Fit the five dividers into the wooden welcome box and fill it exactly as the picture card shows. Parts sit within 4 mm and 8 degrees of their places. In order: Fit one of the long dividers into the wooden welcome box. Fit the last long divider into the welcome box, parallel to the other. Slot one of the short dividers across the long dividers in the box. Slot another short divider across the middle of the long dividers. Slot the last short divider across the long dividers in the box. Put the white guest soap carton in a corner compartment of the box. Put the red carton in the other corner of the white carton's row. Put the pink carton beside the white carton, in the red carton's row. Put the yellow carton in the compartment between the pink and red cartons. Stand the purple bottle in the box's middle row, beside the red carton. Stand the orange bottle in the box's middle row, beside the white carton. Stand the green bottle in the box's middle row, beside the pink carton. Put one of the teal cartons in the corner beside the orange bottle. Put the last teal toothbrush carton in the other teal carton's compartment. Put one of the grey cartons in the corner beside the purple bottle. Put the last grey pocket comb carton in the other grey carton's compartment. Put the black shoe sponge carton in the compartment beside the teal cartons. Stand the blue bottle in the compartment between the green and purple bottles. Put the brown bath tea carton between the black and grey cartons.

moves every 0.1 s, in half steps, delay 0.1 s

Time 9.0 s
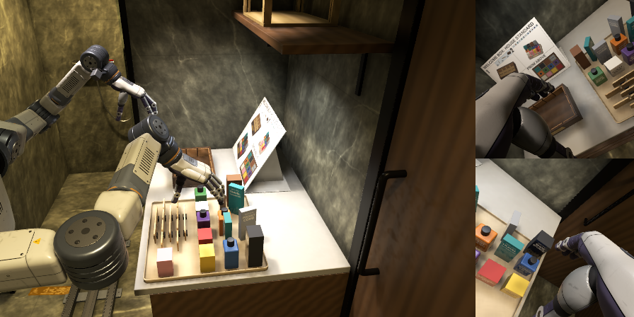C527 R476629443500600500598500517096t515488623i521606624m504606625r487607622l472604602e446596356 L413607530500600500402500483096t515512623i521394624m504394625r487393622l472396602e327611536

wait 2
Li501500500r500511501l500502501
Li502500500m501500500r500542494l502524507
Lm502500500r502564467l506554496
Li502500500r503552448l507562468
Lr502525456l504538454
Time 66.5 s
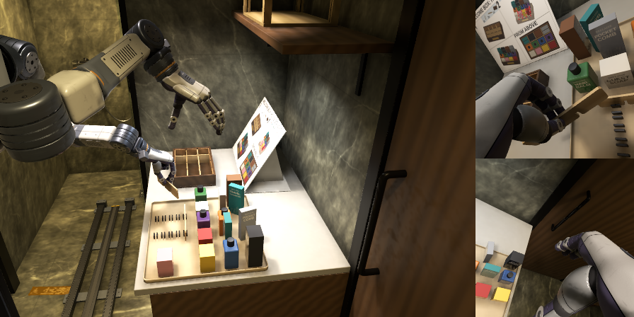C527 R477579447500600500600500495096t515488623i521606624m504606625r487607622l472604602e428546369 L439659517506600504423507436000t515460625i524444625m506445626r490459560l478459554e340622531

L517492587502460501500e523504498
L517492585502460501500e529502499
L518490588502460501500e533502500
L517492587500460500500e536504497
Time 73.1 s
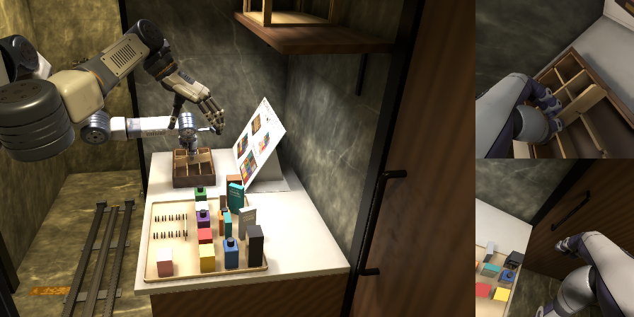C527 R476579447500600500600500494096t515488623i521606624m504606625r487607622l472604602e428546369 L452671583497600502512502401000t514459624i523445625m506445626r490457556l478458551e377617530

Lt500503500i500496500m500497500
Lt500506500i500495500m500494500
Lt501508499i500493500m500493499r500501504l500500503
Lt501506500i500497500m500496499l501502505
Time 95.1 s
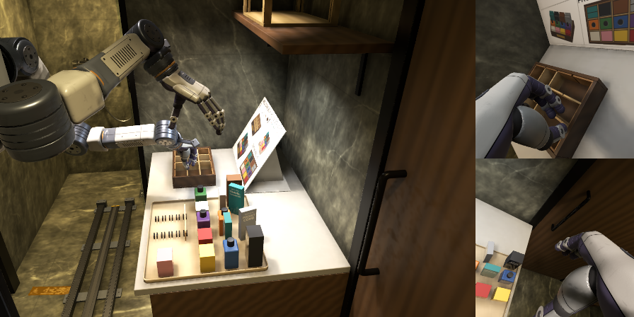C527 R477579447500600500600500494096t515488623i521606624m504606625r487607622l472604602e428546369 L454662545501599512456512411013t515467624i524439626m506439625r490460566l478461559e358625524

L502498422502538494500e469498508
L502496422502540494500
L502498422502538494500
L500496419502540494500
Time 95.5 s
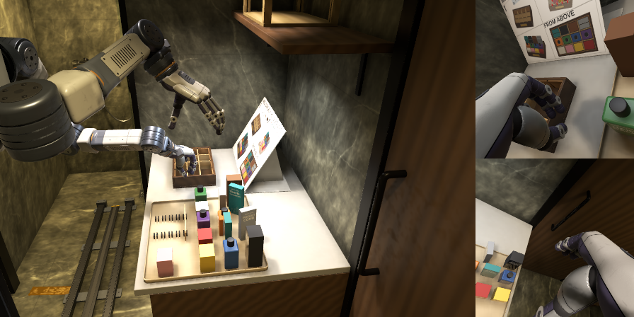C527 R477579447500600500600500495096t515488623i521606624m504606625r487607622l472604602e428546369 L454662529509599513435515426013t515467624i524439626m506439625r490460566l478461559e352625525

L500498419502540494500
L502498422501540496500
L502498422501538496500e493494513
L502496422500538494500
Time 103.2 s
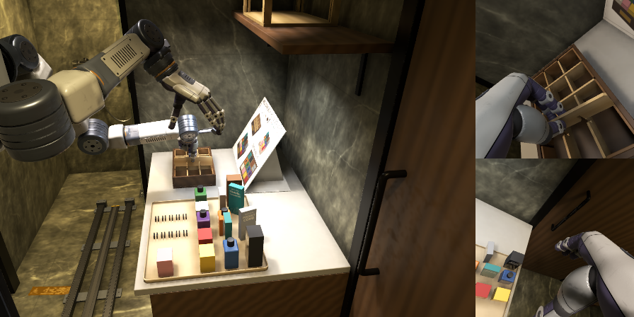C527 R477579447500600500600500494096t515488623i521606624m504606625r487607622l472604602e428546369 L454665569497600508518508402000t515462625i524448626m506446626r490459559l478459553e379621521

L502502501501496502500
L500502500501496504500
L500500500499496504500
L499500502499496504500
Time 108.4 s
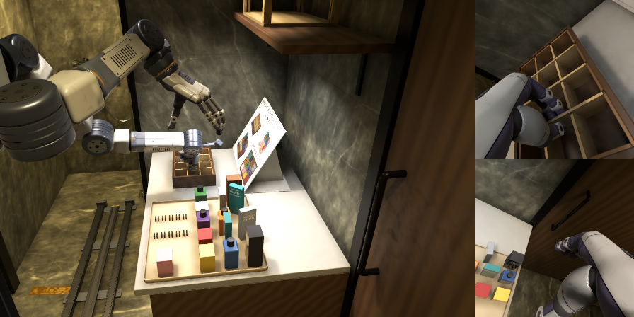C527 R477579447500600500600500494096t515488623i521606624m504606625r487607622l472604602e428546369 L454679569494600508525509404011t515467625i524442626m507440625r490457557l478458552e383621517

Lt500501500i500496500r500501504l501503504
L500496500i499500500r500504505l501502504
L500482500i500501500r500503504l500500503
L500466500r500502503l500500503
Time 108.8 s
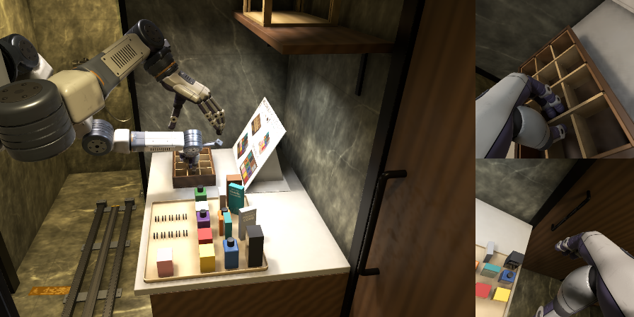C527 R477579447500600500600500494096t515488623i521606624m504606625r487607622l472604602e428546369 L454678569494600508525509404015t515468625i524438626m507438625r490460563l478461557e383621518

L502454494r500500502
L501450488
L503458482r500499501l501500501
L503468480r500499501
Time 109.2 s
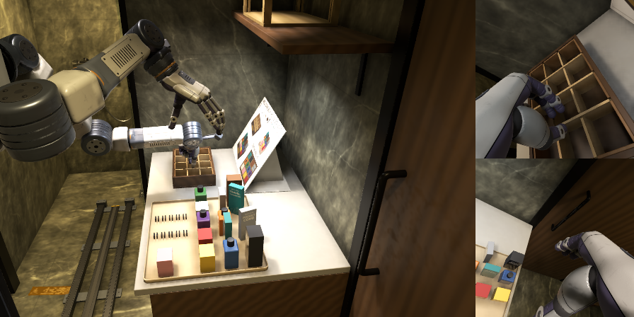C527 R477579447500600500600500495096t515488623i521606624m504606625r487607622l472604602e428546369 L454669567495600508525509404015t515468625i524438626m507438625r490460565l478461559e382621518

L504484486
L501494496
hold
hold
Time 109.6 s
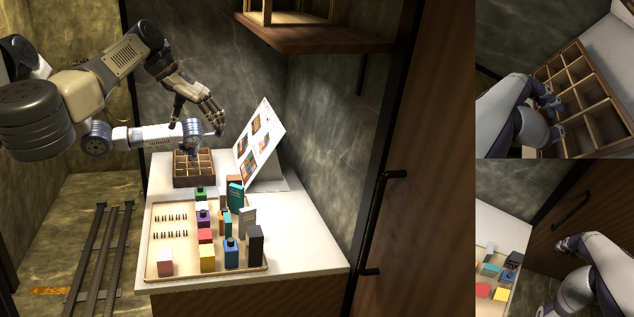C527 R477579447500600500600500494096t515488623i521606624m504606625r487607622l472604602e428546369 L455667565494600508525509404015t515468625i524438626m507438625r490460566l479461560e382621517

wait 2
Lt500502500i500497500m500501499
Lt500512502i499486503m499510492
Lt500527502i497471502m498518474
Lt500538499i494464498m499517458
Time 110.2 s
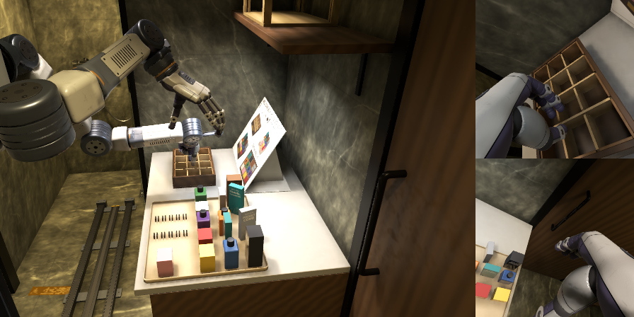C527 R477579447500600500600500494096t515488623i521606624m504606625r487607622l472604602e428546369 L455667566494600508525509404022t515474626i524430628m506445620r490460566l479461560e382621517

Lt501533496i495470495m500506462
Lt500520496i494483496m501501479
Lm501500493
Lm501500496
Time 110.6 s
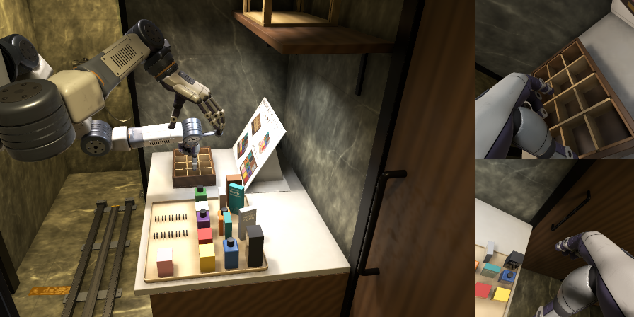C527 R477579447500600500600500494096t515488623i521606624m504606625r487607622l472604602e428546369 L455667566494600508525509404070t515511623i517395624m506457578r490460566l479461560e382621517

Lt500501500
hold
Lm500500499
L501500498t500495502i499508502
L503498488500506500500t500488502i499517502
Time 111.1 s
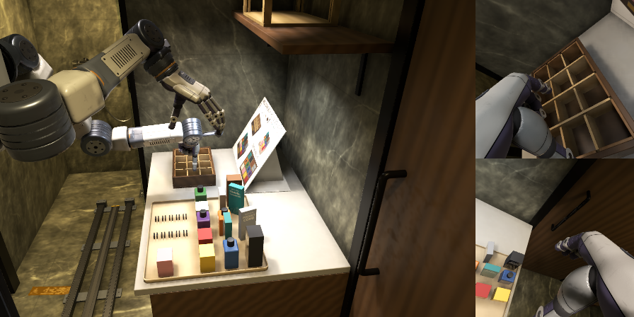C527 R477579447500600500600500494096t515488623i521606624m504606625r487607622l472604602e428546369 L455667566494600508525509404072t515512623i515394624m506456575r490460566l479461560e382621517

L506498477498516501500t500489501i500516501
L508496463498526501500t500488500i500511500e477510502
L510494453498532501500t500491500i500510500
L512494447496538501500t500489500i500505500
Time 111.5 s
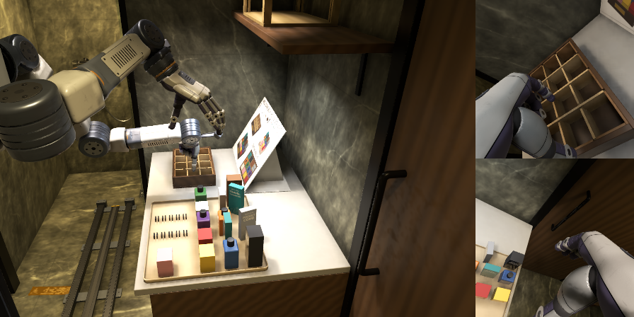C527 R477579447500600500600500495096t515488623i521606624m504606625r487607622l472604602e428546369 L456666560495600508513508401049t515498625i515413625m506456574r490460566l479461560e378623517

L513494443496540501500t500490500i500504500
L513496443496540501500t500497500i500503500
L513496443496540501500t500497500
L515494444496540499500t500499500
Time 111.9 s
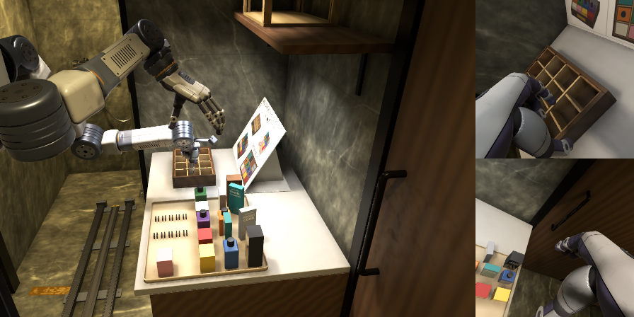C527 R477579447500600500600500495096t515488623i521606624m504606625r487607622l472604602e428546369 L458665549496600507486506401036t515489625i515419626m506456574r490460566l479461560e373625517

L513494443496540499500t501493499i501507499m500500498r500500499l500500499
L513492443496540501500t500499500i500502500m500500499r500501500l500501500
L512494445496538501500t500499500i500499500m500500501r500500501e485500511
L514494446498538501500m500500501r500500501l500500501
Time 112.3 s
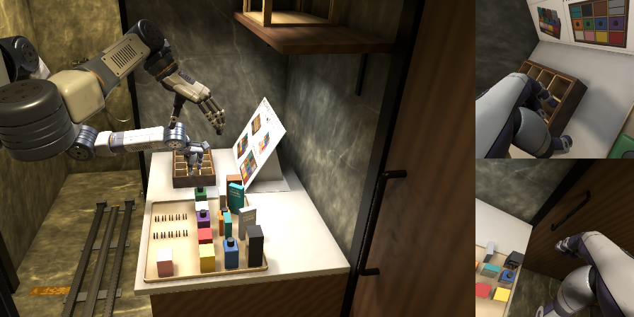C527 R477579447500600500600500494096t515488623i521606624m504606625r487607622l472604602e428546369 L461663538497600505459503409031t515485624i515423625m506456573r490460566l479461559e369626517

L513494443498540501500
L513494443496540501500
L513494443496540501500
L512494445496538501500
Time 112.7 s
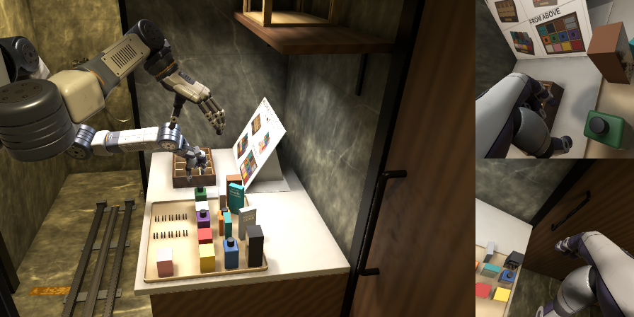C527 R477579447500600500600500495096t515488623i521606624m504606625r487607622l472604602e428546369 L464662526497600504436501423033t515486624i515421625m506456574r490460566l479461560e367626519

L513494443496540501500
L515494444496540501500
L515494444496540501500
L515492444496538499500
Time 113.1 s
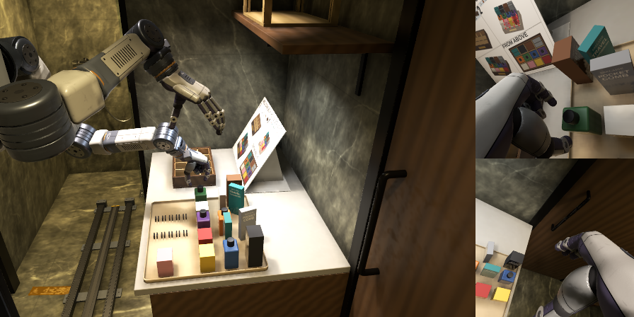C527 R477579447500600500600500494096t515488623i521606624m504606625r487607622l472604602e428546369 L466661515497600502418499443033t515486624i515421625m506456574r490460566l479461560e368625520

L513492443496540499500
L512492445496538501500e512490516
L513494450496536501500
L511496459496530501500
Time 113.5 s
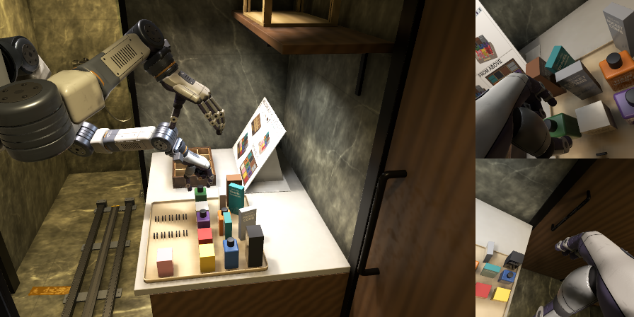C527 R477579447500600500600500494096t515488623i521606624m504606625r487607622l472604602e428546369 L469660504497600501406498467033t515486624i515421625m506456574r490460566l479461560e370624523

L508498471498522501500
L504498485498512499500
hold
hold
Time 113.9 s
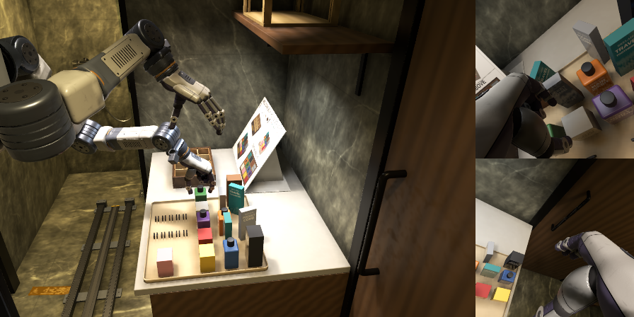C527 R477579447500600500600500494096t515488623i521606624m504606625r487607622l472604602e428546369 L471659499497600500402497480033t515486624i515421625m506456574r490460566l479461560e371623523

hold
L502516499
L507532498
L507544496
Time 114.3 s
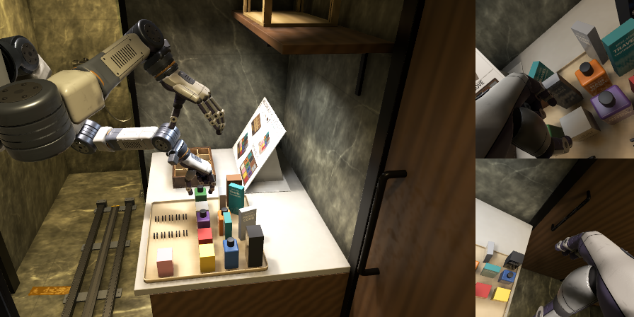C527 R477579447500600500600500495096t515488623i521606624m504606625r487607622l472604602e428546369 L471662498497600499402497480033t515486624i515421625m506456574r490460566l479461560e371623523

L504544499
L500542500
L498538499
L500534500500500500500
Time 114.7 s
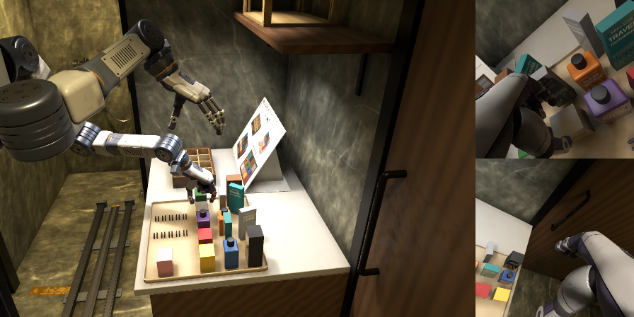C527 R477579447500600500600500494096t515488623i521606624m504606625r487607622l472604602e428546369 L471670498497600499402497480033t515486624i515421625m506456574r490460566l479461560e370625521

L500530500
L500518500
hold
hold
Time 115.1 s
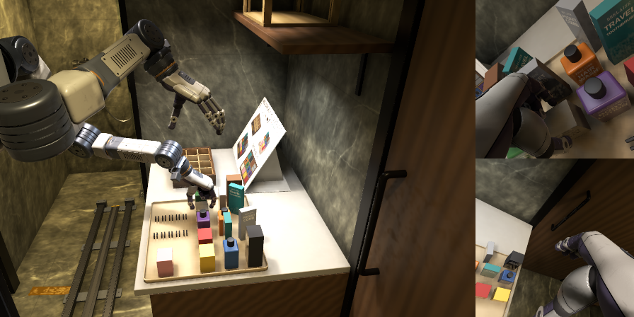C527 R477579447500600500600500494096t515488623i521606624m504606625r487607622l472604602e428546369 L471674498497600499402497480033t515486624i515421625m506456574r490460566l479461560e370625520

L500500500
hold
Lt500494500i500505500
hold
Li500505500
Lt500495500i500505500
